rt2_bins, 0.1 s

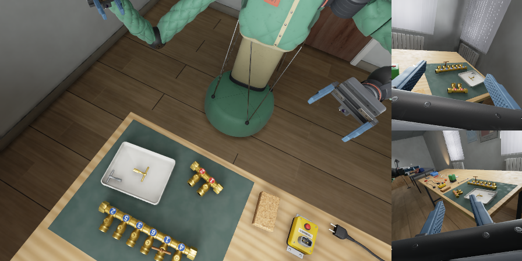R 605 -495 275, 62 78 -8, 78 -63 -4, 47. L 730 205 313, 81 -59 -7, -59 -81 3, 110. Camera 1142 -25 767, -46 -11 -88, -38 92 8

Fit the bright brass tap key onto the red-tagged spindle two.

0 138 135 124 129 134 116 184 128 128 128 128 128 128 0
